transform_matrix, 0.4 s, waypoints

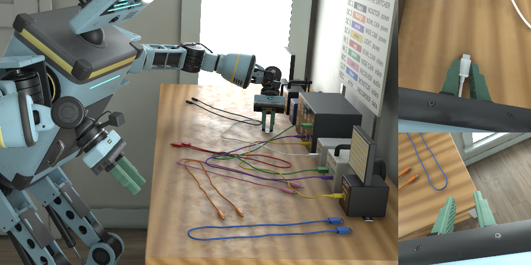R 482 -414 154, 69 14 -71, 19 -98 0, 30. L 541 502 16, 17 -70 -70, -97 -24 0, 16. Base. Camera 1003 -1454 679, -33 89 -33, 93 36 4
right matrix: 0.695 0.190 0.693 0.482 0.131 -0.982 0.137 -0.414 0.707 -0.004 -0.707 0.154; gripper: 0.030
left matrix: 0.168 -0.970 0.174 0.541 -0.675 -0.242 -0.697 0.502 0.718 0.000 -0.696 0.016; gripper: 0.016
base: 0.000 0.000 0.000

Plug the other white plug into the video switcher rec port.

right matrix: 0.696 0.190 0.693 0.483 0.131 -0.982 0.137 -0.413 0.706 -0.004 -0.708 0.154
left matrix: 0.173 -0.971 0.167 0.542 -0.680 -0.240 -0.693 0.501 0.713 0.006 -0.702 0.029; gripper: 0.000
